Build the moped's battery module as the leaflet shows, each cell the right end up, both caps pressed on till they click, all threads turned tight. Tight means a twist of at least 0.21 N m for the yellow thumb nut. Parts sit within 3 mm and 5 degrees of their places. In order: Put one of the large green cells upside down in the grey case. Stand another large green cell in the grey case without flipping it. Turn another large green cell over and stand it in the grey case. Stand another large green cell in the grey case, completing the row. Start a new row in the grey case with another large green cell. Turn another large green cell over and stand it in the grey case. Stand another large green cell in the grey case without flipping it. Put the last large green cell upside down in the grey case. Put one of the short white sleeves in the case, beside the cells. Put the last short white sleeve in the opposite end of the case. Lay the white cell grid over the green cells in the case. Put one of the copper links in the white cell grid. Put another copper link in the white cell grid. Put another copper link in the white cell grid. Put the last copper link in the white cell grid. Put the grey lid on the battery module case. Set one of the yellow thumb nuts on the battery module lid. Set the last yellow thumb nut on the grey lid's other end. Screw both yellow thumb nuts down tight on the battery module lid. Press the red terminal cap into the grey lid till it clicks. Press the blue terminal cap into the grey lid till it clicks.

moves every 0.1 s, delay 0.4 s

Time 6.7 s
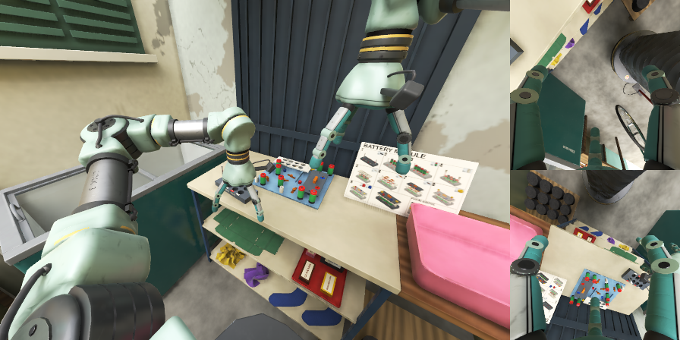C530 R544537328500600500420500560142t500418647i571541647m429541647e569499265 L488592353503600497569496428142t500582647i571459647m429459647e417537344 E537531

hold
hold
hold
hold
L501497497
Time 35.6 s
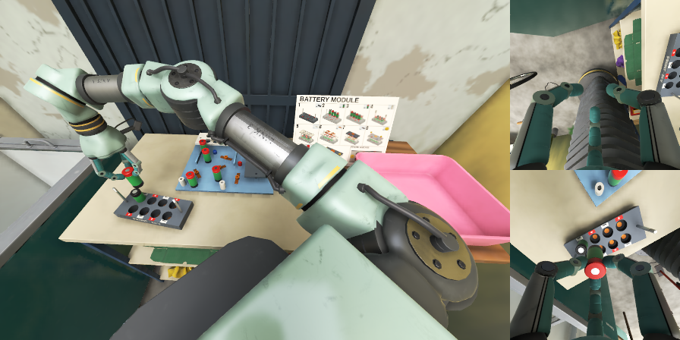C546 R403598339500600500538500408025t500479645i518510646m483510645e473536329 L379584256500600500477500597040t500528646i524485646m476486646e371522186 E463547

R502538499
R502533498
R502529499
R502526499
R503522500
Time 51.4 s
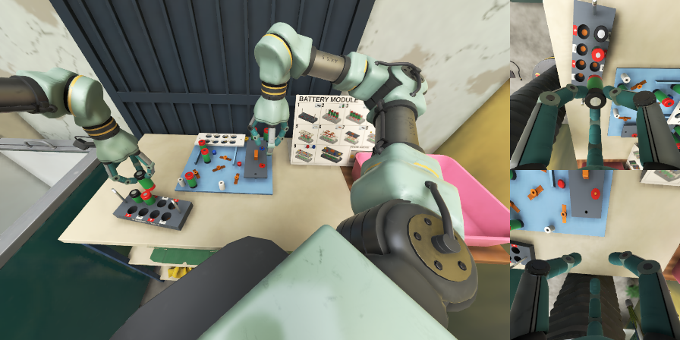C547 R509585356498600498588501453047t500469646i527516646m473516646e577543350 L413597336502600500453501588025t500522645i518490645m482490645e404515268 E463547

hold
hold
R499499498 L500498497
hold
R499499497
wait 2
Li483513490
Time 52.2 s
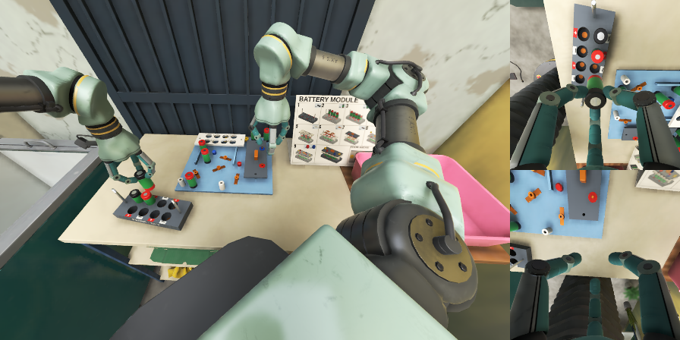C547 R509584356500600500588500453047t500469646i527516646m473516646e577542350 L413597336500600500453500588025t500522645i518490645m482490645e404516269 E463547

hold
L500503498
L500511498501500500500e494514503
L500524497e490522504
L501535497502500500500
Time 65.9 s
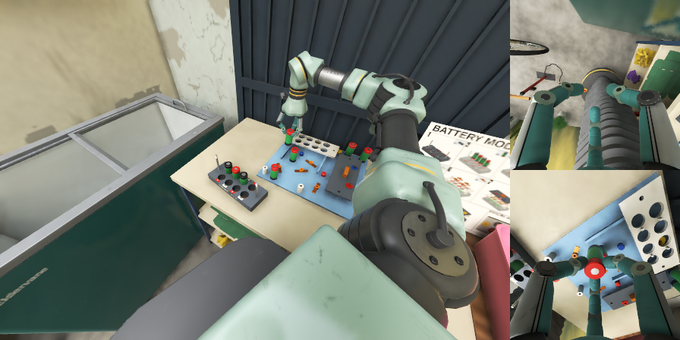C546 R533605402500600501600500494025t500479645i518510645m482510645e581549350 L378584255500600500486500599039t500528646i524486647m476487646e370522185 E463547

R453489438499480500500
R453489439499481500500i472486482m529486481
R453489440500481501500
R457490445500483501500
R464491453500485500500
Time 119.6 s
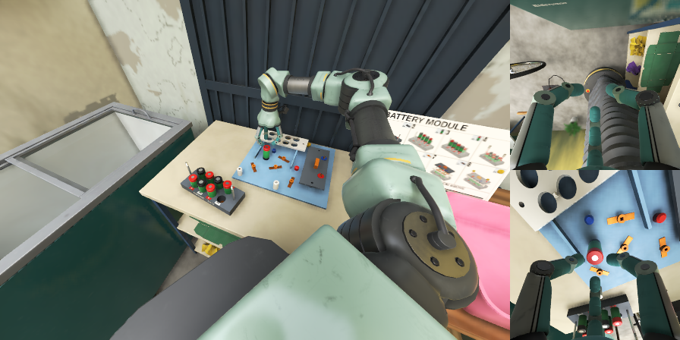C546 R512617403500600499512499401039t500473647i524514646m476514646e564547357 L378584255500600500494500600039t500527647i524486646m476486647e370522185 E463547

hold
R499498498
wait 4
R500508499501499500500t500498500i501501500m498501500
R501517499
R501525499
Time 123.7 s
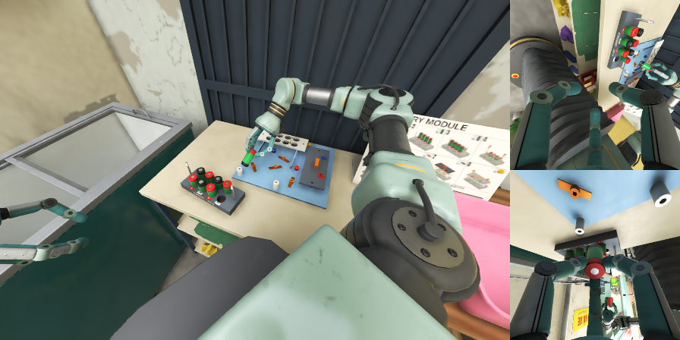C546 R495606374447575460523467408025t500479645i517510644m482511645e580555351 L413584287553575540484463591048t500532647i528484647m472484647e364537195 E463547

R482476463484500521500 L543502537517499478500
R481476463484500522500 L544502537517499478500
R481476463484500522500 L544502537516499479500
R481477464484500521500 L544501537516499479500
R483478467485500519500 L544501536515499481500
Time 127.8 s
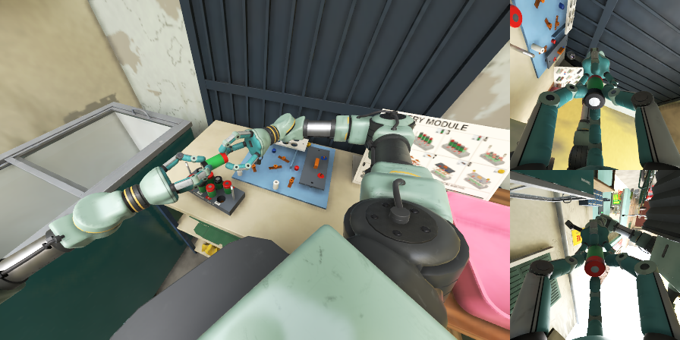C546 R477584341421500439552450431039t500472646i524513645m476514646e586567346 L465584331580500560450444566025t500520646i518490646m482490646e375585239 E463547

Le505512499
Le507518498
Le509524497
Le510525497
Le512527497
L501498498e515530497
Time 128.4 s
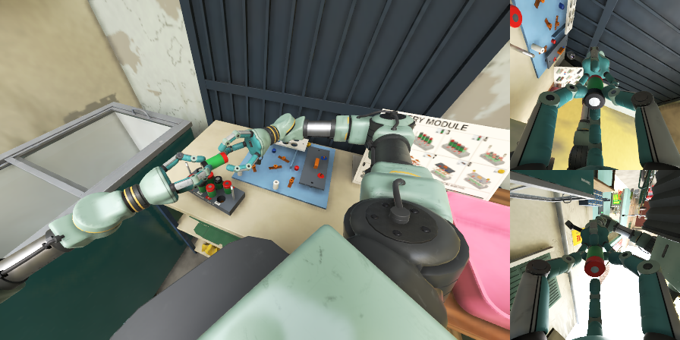C546 R477584341421500439552450431047t500469646i527516646m473516646e586567346 L465584331580501560450444566025t500520646i518490646m482490646e375586239 E463547

Le517533497
Le520535498
R503499501 L497499497e518531495
R511498507 L489499491499499501500e507518489
R520498513501501498500 L484499488497499504500
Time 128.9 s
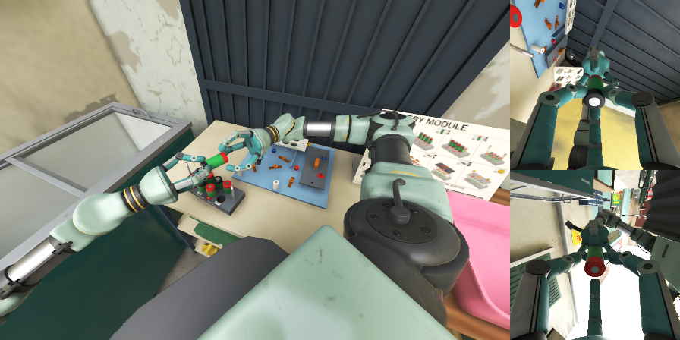C546 R477584341421500439552450431047t500468646i527516646m473516646e586567346 L465584331580501560450444566025t500520646i518490646m482490646e379595238 E463547

R528498517503502493500 L487500490493500510500
R530497517507503487500 L494501496489500516500
R526496514509503482500 L500502503486500520500
R520496509511504479500 L503503506484500521500
R515496505511504478500 L504503507484500522500
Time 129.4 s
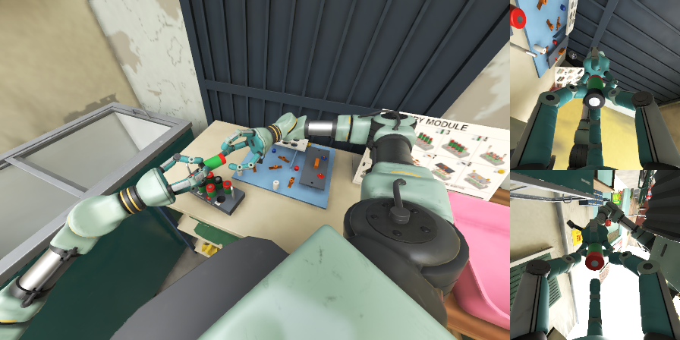C547 R480584343420501439552450431047t500468646i527516646m473516646e587567345 L462585330579502561450444567025t500520646i518490646m482490646e383604235 E463547

R513496503512505477500 L504504507484500522500
R512496502512505477500 L504504507484499522500
R512496502512505477500 L504503507484499522500
R512496502512504477500 L505503507484499522500
R512496502512504477500 L505503507484500522500
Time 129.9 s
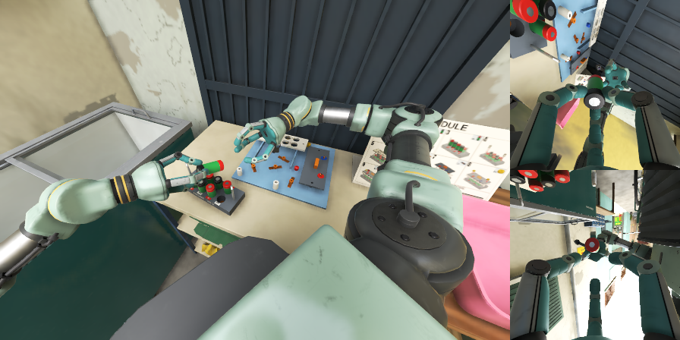C547 R489584349421525444538448423047t500468646i527516646m473516646e594560342 L462587330576531557464447577025t500520646i518490646m482490646e376586242 E463547

R512496503512504477500 L505504508484500522500
R511496502512505477500 L505504508483500522500
R511496502512505477500 L506504508483500522500
R511496502512505477500 L506503507484500522500
R511496502512504477500e485484510 L506504507484500522500
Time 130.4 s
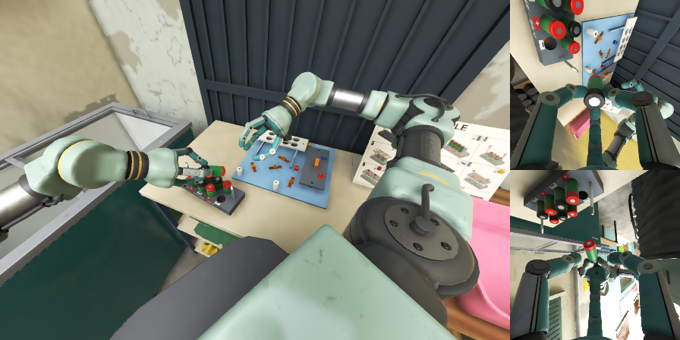C546 R494584350430556455517453414047t500468646i527516647m473516646e596555340 L463590334561563547478456587025t500520646i518490646m482490646e379565255 E463547

R511497502512504477500 L506504507484500522500
R511497502512504477500 L506504508484500522500
R511497502512504477500 L506504508484500522500
R511497502512504477500 L506504508485500522500
R511498501512504477500 L506504507486500520500
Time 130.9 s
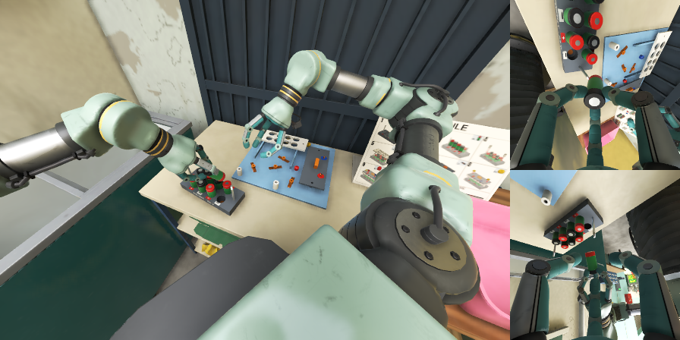C547 R499584352449581470499465406047t500468646i527516647m473516646e593551342 L465593337539587530489473596025t500520646i518490646m482490646e392546269 E463547

R510498501512505477500 L505503506488500517500
R509498501512504478500 L504502504491499513500
R507498500510504481500
R505498500507503486500
R503498499
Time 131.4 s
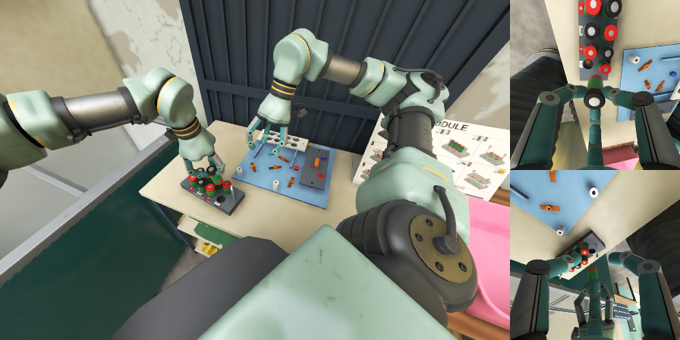C547 R505584354476596487485483403047t500468646i527516647m473516646e585544346 L466596340512599509494492600025t500520646i518490646m481490646e413533281 E463547

R502498499502501496500
hold
hold
hold
hold
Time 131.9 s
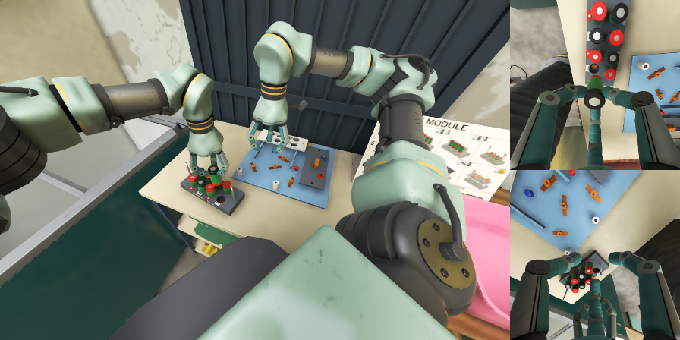C547 R508584355498600499478499402047t500468646i527516647m473516646e578538349 L467597341500600501494499600025t500520646i518490646m481490646e423530285 E463547

R499498498
L499498497
R498498497 L499498497
L499498497
hold
hold
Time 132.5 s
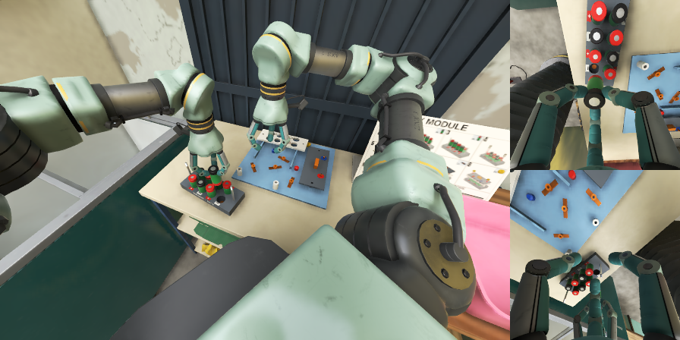C547 R509584355500600500478500402047t500468646i527516647m473516646e577538350 L467597341500600501494499600025t500520646i518490646m481490646e423530285 E463547

hold
L500507498499500500500
L500517499498501500500
L500531499497501501500
L500540500497500501500m522512487
L500543499
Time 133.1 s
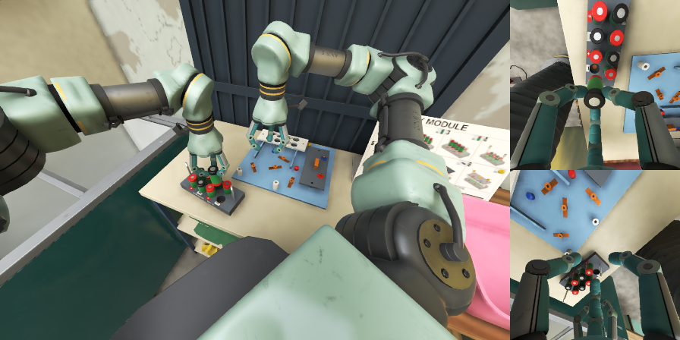C547 R508584355500600500478500402047t500468646i527516647m473516646e577538350 L467597341500600501494499600025t500520646i518490646m481490646e423530285 E463547

L500542499499500500500
L500537498
L500533498
L500529497500500500500
L500526498
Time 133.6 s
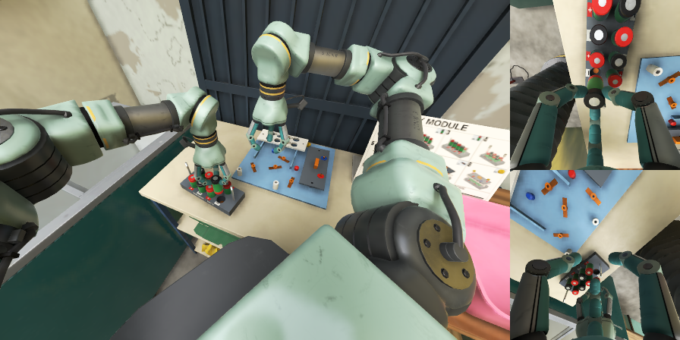C547 R508584355500600500478500402047t500468646i527516647m473516646e577538350 L467610341500600497494503600025t500520646i518490646m482490646e424537287 E463547

L500522498
L500517498
L500510498
hold
hold
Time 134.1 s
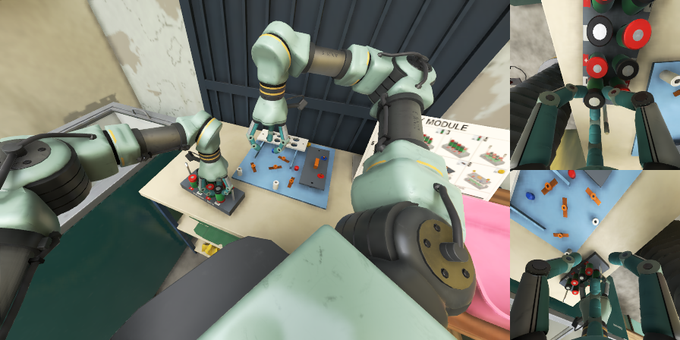C547 R508584355500600500478500402047t500468646i527516647m473516646e577538350 L467622341500600497495503600025t500520646i518490646m482490646e424546289 E463547

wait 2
Rt500504500i496498500m503498500 Lt500492497i489506495m512507495
Lt500501500i499500500m501500500
Rt500504500m504498500 Lt500501500i501499500m499499500
Rt500505499i493496498m506496498 Lt500502500i502499500m498499500
Rt500501500i499499500m501499500 Lt500503499i503498499m497498499
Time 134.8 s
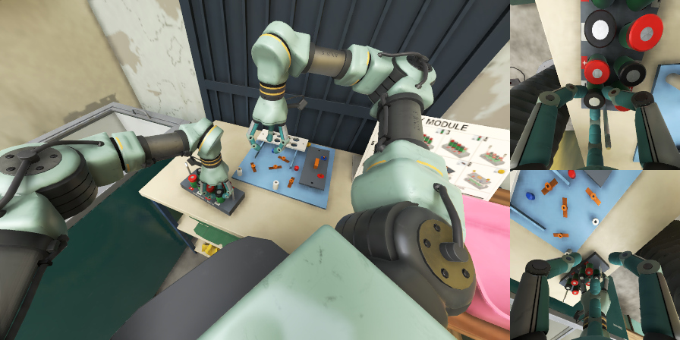C547 R508584355500600500478500402047t500468646i527516647m473516646e577538350 L467627341500600497495503600025t500520646i518490646m482490646e424550289 E463547

Rm500500501
Ri502501501 Lt500502500i502499500
Lt500502501m498499501
R501503499 L500493498t500502501i501499501
R504512499 L500482498t500502501i501499501
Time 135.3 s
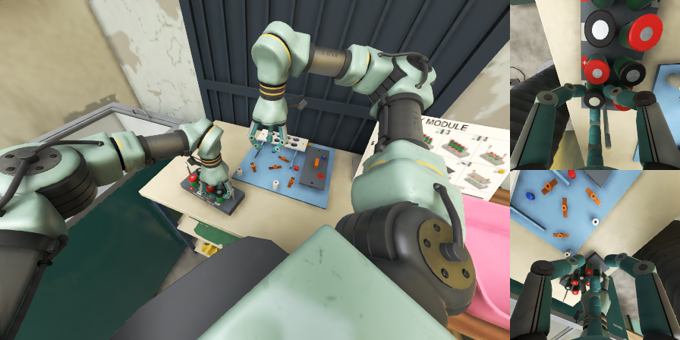C547 R508584355500600500478500402034t500475646i521512646m478512645e577538350 L467627341500600497495503600032t500523646i521488646m479488646e424550289 E463547

R508527500 L499465497
R512543501 L497448496t500501500
R515556502 L488441488
R517563503 L475446475
R517565503 L462458462
R517565503 L452470452
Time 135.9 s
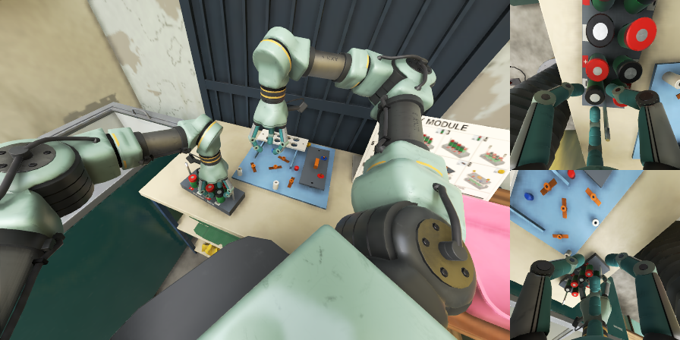C547 R509587355500600500478500402037t500473646i523513647m477513647e578540349 L467623341500600497495503600039t500527647i524486646m476486647e424547289 E463547

R516559502 L447478448
R514549501e510516495 L445483446500500500500
R510534501 L445485446
R506518500 L446486445500500500500
L446486445
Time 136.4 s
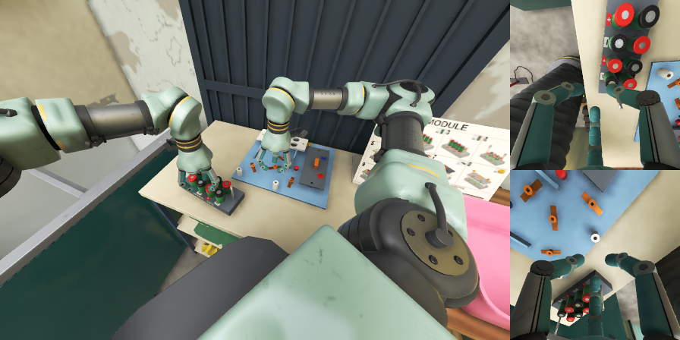C547 R515611357500600500478500402037t500473646i523513647m477513647e584551347 L457605332500600497495503600039t500528647i524486647m476486647e411532281 E463547

L445486445
L445485446500500500500
L445485446
L446485446
L446486446500500500500
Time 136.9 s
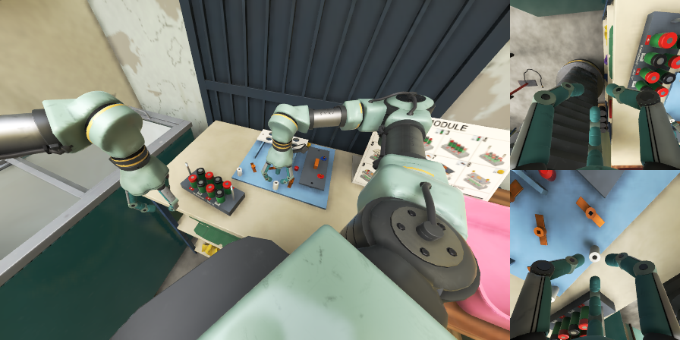C547 R519625358500600500478500402037t500473646i523513647m477513647e588555346 L436599311500600498495502600039t500528647i524486647m476486647e389526261 E463547

L446486446
L446486446
L446485446500500500500
L446485446
L446485446
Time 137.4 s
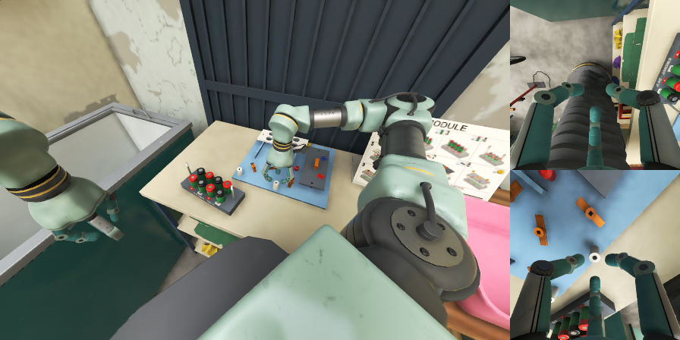C546 R519625358500600500478500402037t500473646i523513647m477513647e588555346 L415594291500600499495501600039t500528647i524486647m476486647e374523235 E463547

L446486447
L451487451500500500500
L459489459
R500499499 L472492471
L484495484
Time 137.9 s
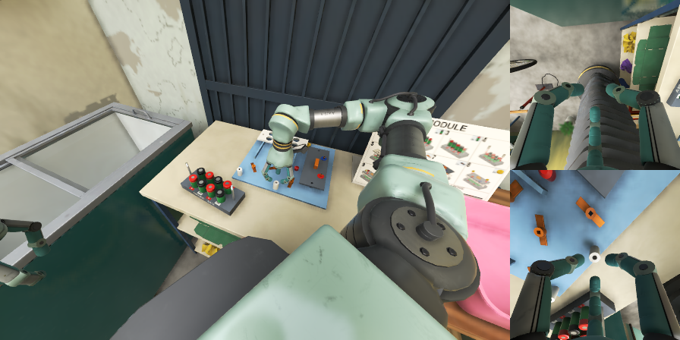C546 R519625359500600500478500402037t500473646i523513647m477513647e588555346 L393588270500600499495501600039t500528647i524486647m476486647e367524205 E463547

hold
hold
hold
hold
L501499498
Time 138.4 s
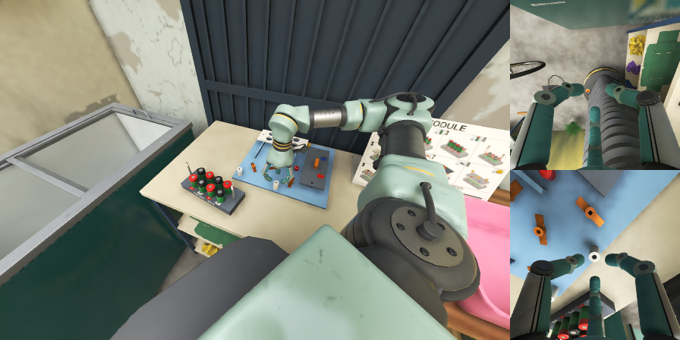C546 R519625359500600500478500402037t500473646i523513647m477513647e588556347 L378585256501600500495500600039t500528647i524486647m476486647e368527186 E463547

hold
R501499499
R502499500
hold
hold
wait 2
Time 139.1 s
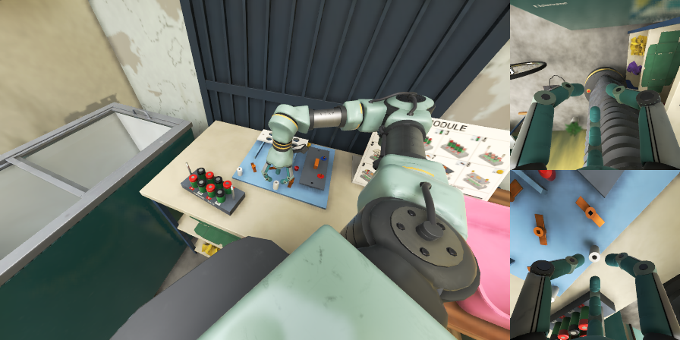C546 R519625359500600500478500402037t500473646i523513647m477513647e588556346 L378585255500600499495501600039t500528647i524486647m476486647e368527186 E463547

R500508499500499500500
R500516500
R500524500
R501524499
R500518499
hold
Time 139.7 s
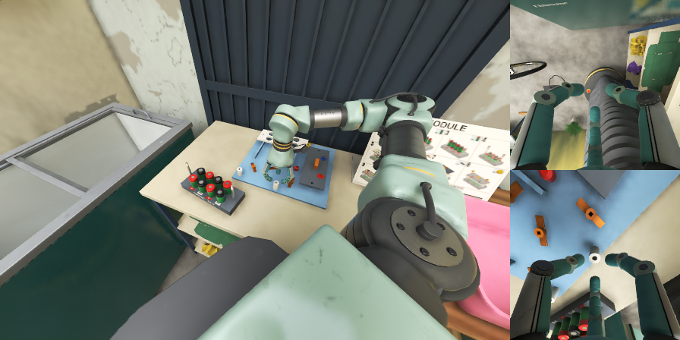C546 R520626359500600500478500402037t500473646i523513647m477513647e588556346 L378585255500600499495501600039t500528647i524486647m476486647e368527186 E463547

hold
hold
hold
Rt500503500i496498500m504498500
Rt500511500i490494500m511494500
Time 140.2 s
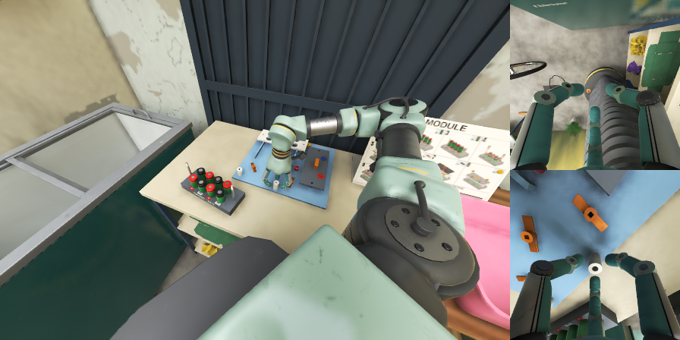C546 R520634359500600500479500402037t500473646i523513647m477513647e587558347 L378585255500600499495501600039t500528647i524486647m476486647e368527186 E463547

Rt500511500i490494500
Rt500503499i496498498m505497498
Rt500510495i486492492m514492492
Rt500517491i478488486m522487486
R500497499t500522488i473485481m527485481
R498489499500501500500t500522487i472485480m528484479
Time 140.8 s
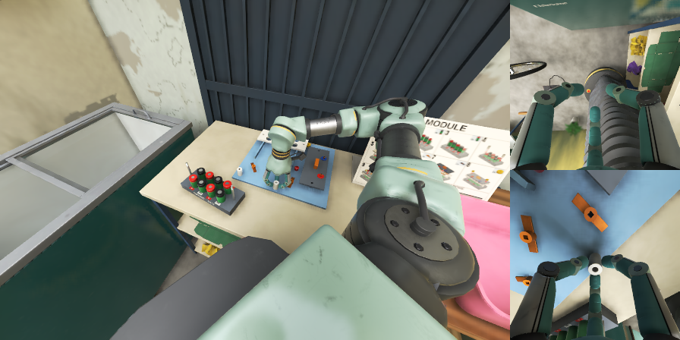C546 R520634359500600500479500402020t500482646i516509647m484509647e587559347 L378585255500600499495501600039t500528647i524486647m476486647e368527186 E463547

R492479500500503500500t500522487i472485480
R475471502500507500500m529483478
R458468504500512500500
R443468506500516500500e446488527 Le500501502
R436469506500518500500
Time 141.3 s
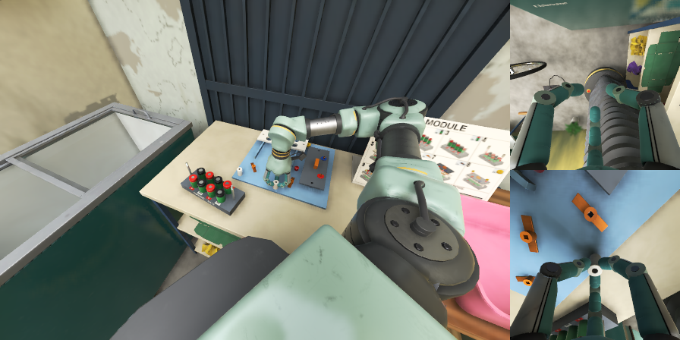C546 R519634359500600500479500402014t500485645i513506645m486508645e587558347 L378585255500600499495501600039t500528647i524486647m476486647e368527186 E463547

R433469507500519500500
R432469506500520500500
R432469506500520500500
R433469506500520500500
R433469506501519500500
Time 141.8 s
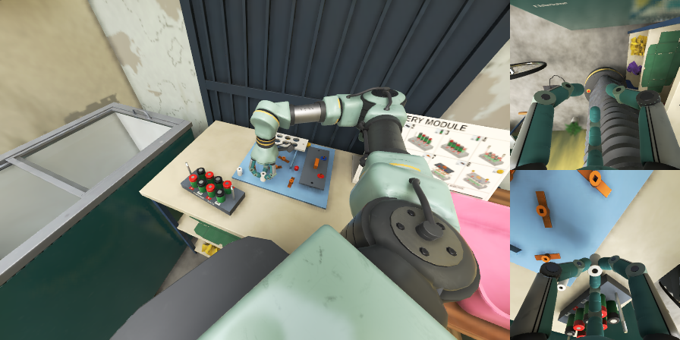C546 R507624361500600500466500406014t500485645i513506645m486508645e574555354 L378584255500600499495501600039t500528647i524486647m476486647e368527186 E463547

R433470506501519500500
R433470506501519501500
R433470506500520501500
R433470507500520501500i472487481
R433470507500520501500
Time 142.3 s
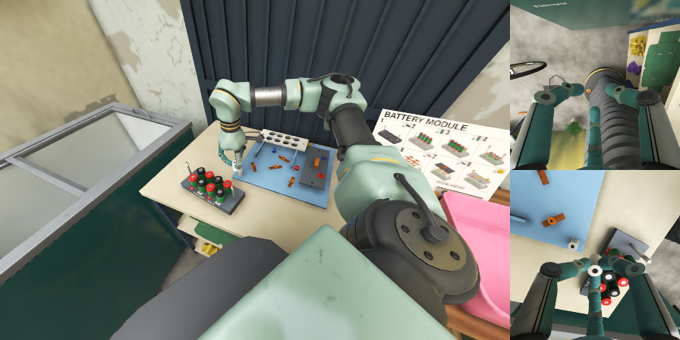C546 R480612363500600500443500418014t500485645i513506645m486508645e548549360 L378584255500600499495501600039t500528647i524486647m476486647e368527186 E463547

R434476507500519500500
R437485506501518500500
R453501504501514500500
R471514502501509501500
R488516501
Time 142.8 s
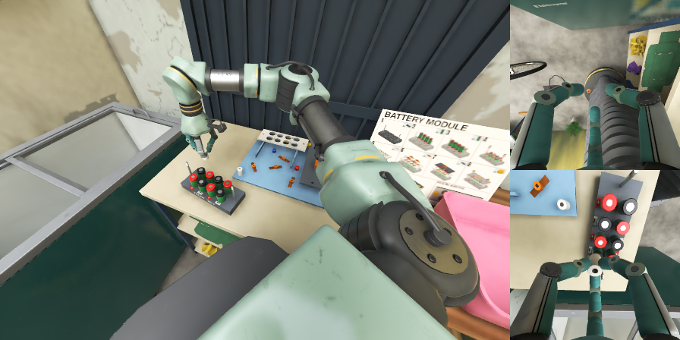C546 R451599366500600500421500438014t500485645i513507645m486508645e521543358 L378584255500600499495501600039t500528647i524486647m476486647e368527185 E463547

R497510501
hold
hold
hold
hold
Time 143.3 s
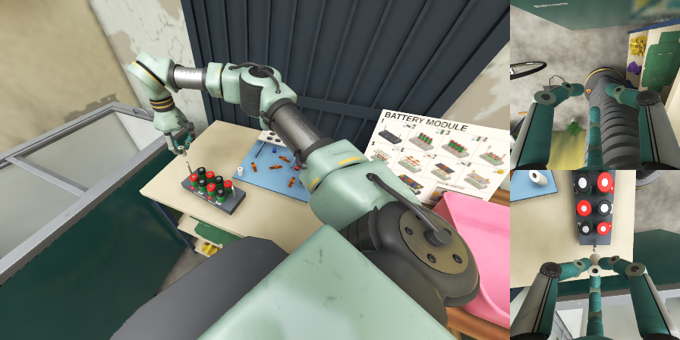C546 R433599368501600500412501453014t500485645i513507645m486508645e503544352 L378584255500600499495501600039t500528647i524486647m476486647e369527186 E463547

hold
hold
R504499501
hold
hold
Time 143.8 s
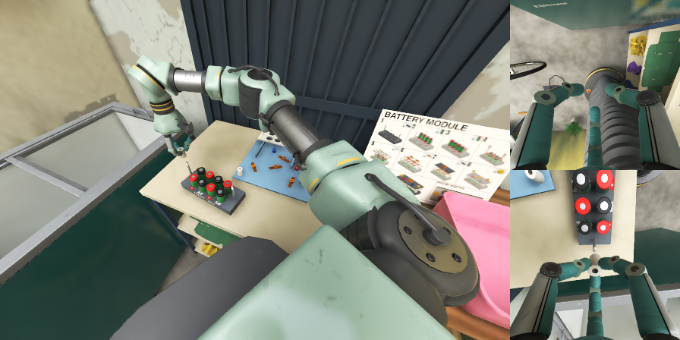C546 R433601368500600500412500453014t500485645i513507645m486508645e502544351 L378584255500600500495500600039t500528647i524486647m476486647e369527185 E463547

hold
hold
R502509498
R503518498500501499500
R503527498
R503530499i472488481m529482478
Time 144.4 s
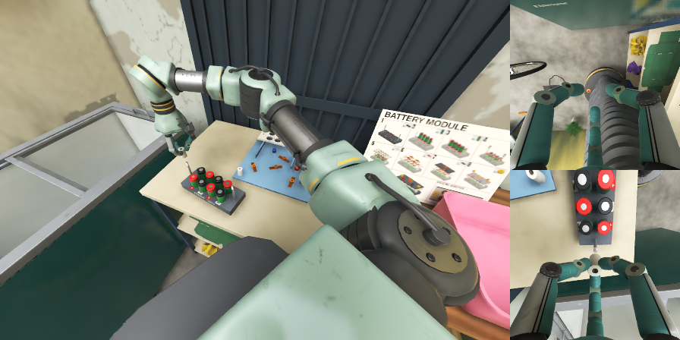C546 R433601369500600500412500453014t500485645i513507645m486508645e502544352 L378584255500600499495501600039t500528647i524486647m476486647e368527185 E463547

R502536499
R502541499501500501500
R502546499
R502547499
R502539499
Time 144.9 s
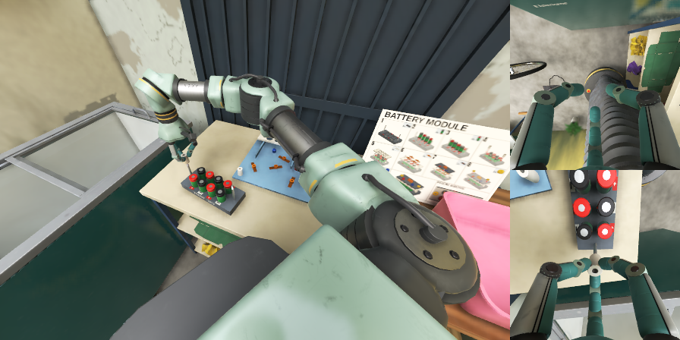C546 R433609368501600500411501454014t500485645i513507645m486508645e502549352 L378584255500600499495501600039t500528647i524486647m476486647e369527185 E463547

R502529499
R502517499500500500500
R502508499
hold
hold
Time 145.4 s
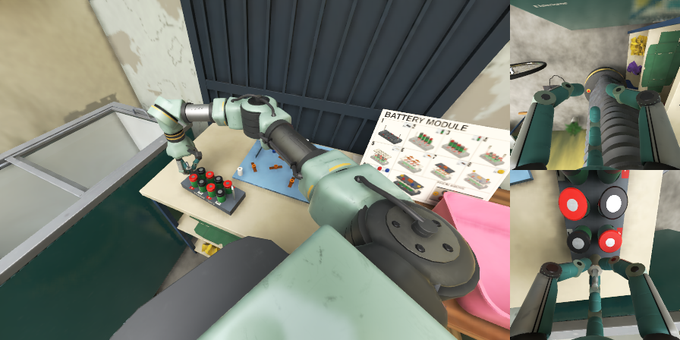C546 R434626368500600501411501454014t500485645i512507645m486508646e503560352 L378584255500600499495501600039t500528647i524486647m476486647e369527185 E463547

hold
Rt500511495i485493492m516490491
Rt500499500i499500500m501500500
Rt500499500i501501500m499501500
Rt500498500i502501500m498501500
Rt500498499i502501499
Rt500498500
Rm499500499
Rt500499500
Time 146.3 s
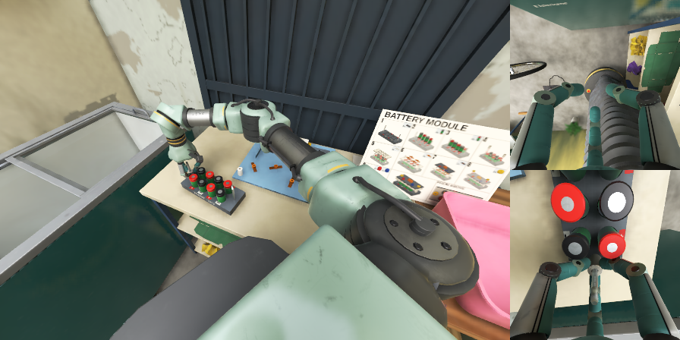C546 R434629368500600501411501454018t500483645i514508646m484509646e502562352 L378584255500600500495501600039t500528647i524486647m476486647e369527186 E463547

R502492499
R501482499
R501465500
R501448500i501501500m500501500
R507437501t500499501i502501501m499501501
R516434502t500498501i503502501
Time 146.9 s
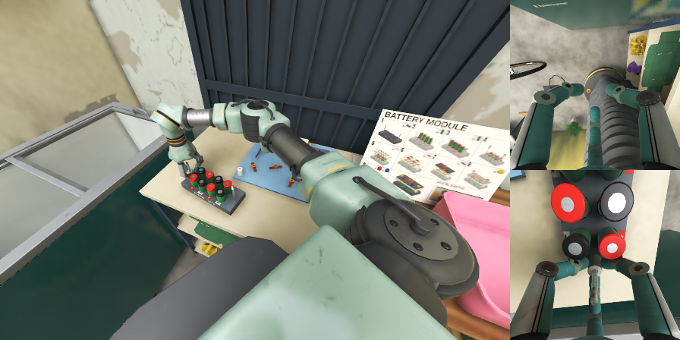C546 R434629368501600501411501454022t500481645i516509645m482509645e502562352 L378584255500600499495501600039t500528647i524486647m476486647e369527185 E463547

R532449504
R549475507t500498501i502501501m499501500
R563500510499500500500m499501500
R570516512
R572523512
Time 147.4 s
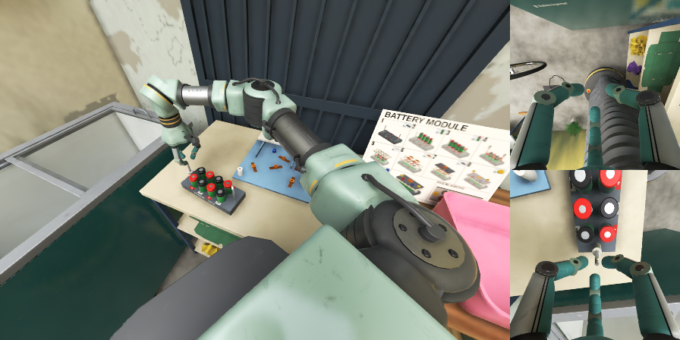C546 R436609369500600501411501454025t500480646i518510646m481510646e504551353 L378584255500600499495501600039t500528647i524486647m476486647e369527185 E463547

R572524511
R570526510
R568530509
R556533508
R539534505
